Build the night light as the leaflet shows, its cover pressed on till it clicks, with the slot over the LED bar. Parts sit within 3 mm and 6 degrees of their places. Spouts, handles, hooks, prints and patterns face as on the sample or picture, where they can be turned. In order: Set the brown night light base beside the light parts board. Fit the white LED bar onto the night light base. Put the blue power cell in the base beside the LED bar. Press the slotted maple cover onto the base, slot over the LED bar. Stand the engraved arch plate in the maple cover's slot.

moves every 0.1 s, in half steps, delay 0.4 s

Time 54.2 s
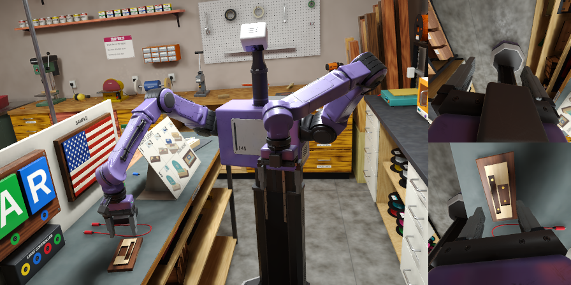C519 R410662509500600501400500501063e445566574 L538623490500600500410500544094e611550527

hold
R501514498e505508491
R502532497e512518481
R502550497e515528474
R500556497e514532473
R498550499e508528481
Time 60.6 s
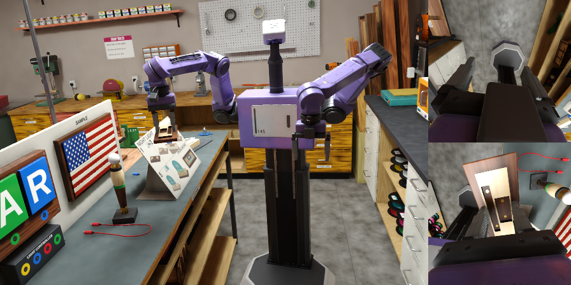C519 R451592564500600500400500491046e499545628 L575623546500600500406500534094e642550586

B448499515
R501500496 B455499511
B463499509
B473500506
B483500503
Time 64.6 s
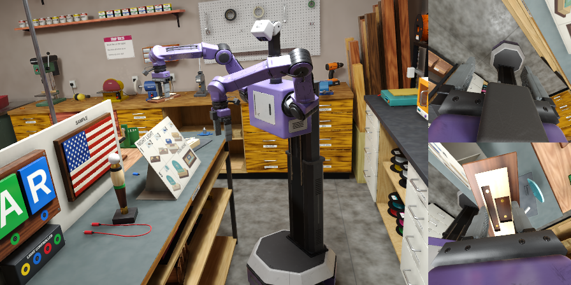C519 R425592727500600500424500565046e508545738 L499623625500600500459500591094e579550606

R506510512 B500500500
R510524526
R517546546500496500500
R525564562500494500500
R535580573500492500500
R541592570500492500500
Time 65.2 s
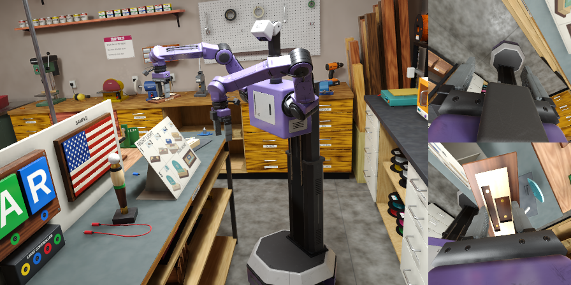C519 R426593727500600500424500565046e508545738 L499624625500600500459500591094e579550606

R550600557500492500500
R556606541500492500500
R562608521501492498500
R566608503501490498500e522494494
R569606490501490498500e518492506
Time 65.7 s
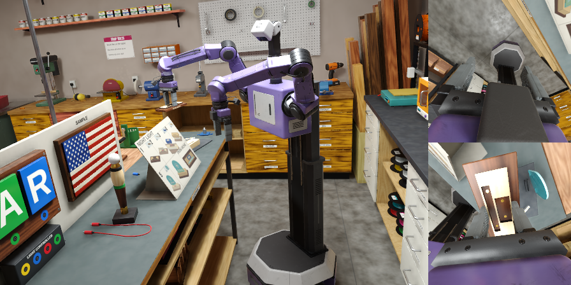C519 R432610741500600500421500561046e515542738 L499623625500600500459500591094e579550606

R570606481500490500500e512490514
R571604477500492500500e503492515
R571604474500492500500e495496513
R569604473500492500500e486502505
R569604473500490500500
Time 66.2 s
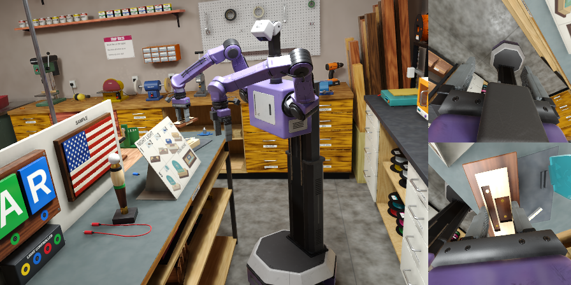C519 R446635744500600500417500555046e520541736 L499624625500600500459500591094e579550606

R561602477500492500500
R550594481500494500500
R531574489
R514552495
R503526500
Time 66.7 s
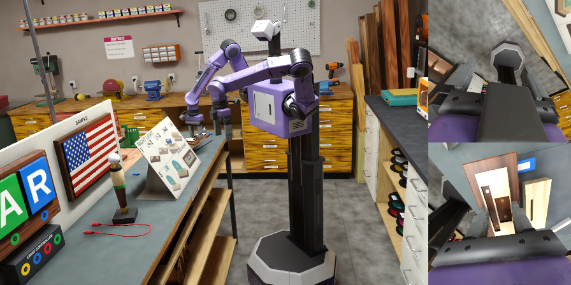C519 R462659738500600501413500549046e518541738 L499623625500600500459500591094e579550606

R500510500
hold
hold
hold
R502504501
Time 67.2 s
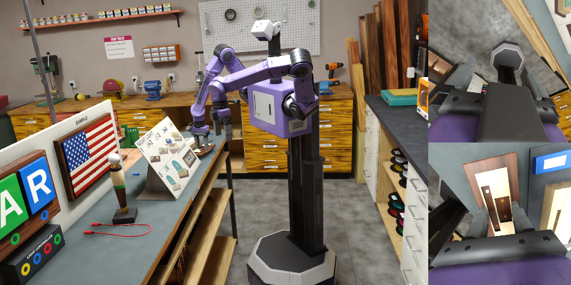C519 R467673736500600500412500548046e510545736 L499624625500600500459500591094e579550606

R500508500
R502512501
R500510500
R500510500
R500512500
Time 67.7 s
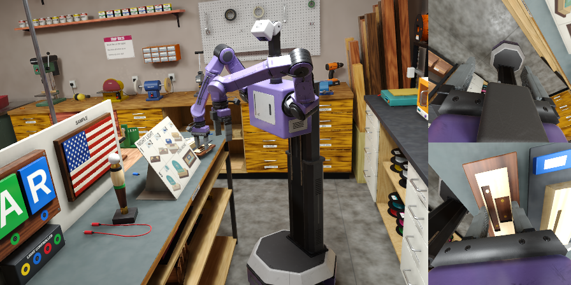C519 R467673736500600500412500548046e510545736 L499624625500600500459500591094e579550606

R500512500
R500512500
hold
R500498500
hold
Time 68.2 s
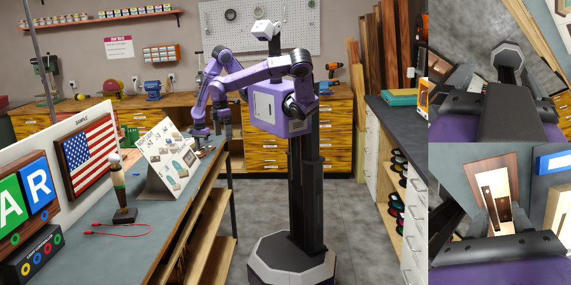C519 R467676736500600501412500548046e507547736 L499623625500600500459500591094e579550606

hold
hold
hold
hold
R500498500500500500510
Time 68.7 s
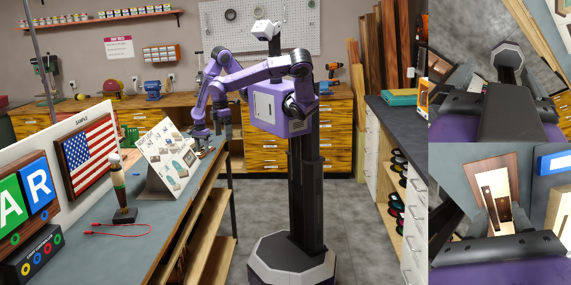C519 R467677736500600500412500548046e506548736 L499624625500600500459500591094e579550606

R500500500
hold
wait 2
R502484501
R502466501500502500500
R498436509499510502500
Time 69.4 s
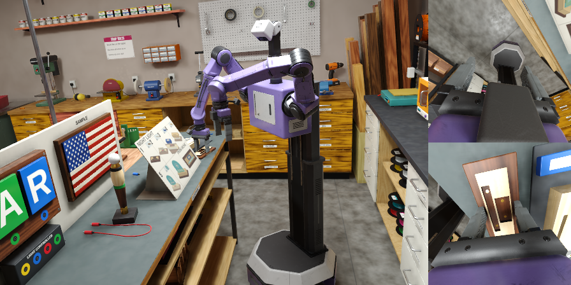C519 R467677736500600500412500548056e506548736 L499623625500600500459500591094e579549606

R493416522500522500500
R480410548500534500500
R468422574498540499500
R456450595498544499500
R449476610501544498472
R447494616501546498500
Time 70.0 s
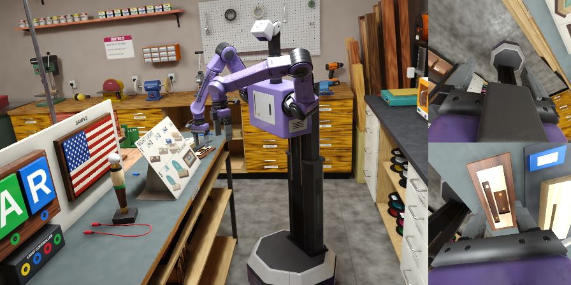C519 R467668738499600500415500553056e514543737 L499624625500600500459500591094e579550606

R448500619501546498500
R449500617502546501500
R451502619502544501500
R449510617502544501500
R450520616503544500500
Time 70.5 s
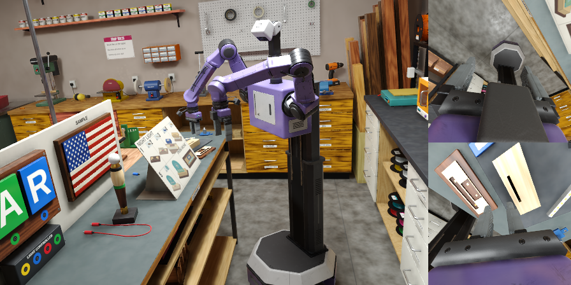C519 R458657758500600499437501578028e513541743 L499623625500600500459500591094e579550606

R454536604503540500500
R464550586503532500500
R475552554502520501500
R488544529
R495526509
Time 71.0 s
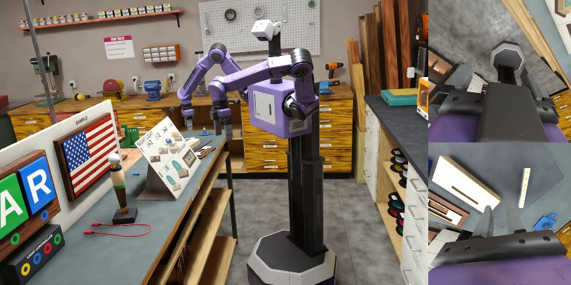C519 R446658784500600499467501595028e499546753 L499623625500600500459500591094e579550606

hold
hold
hold
hold
R499512502
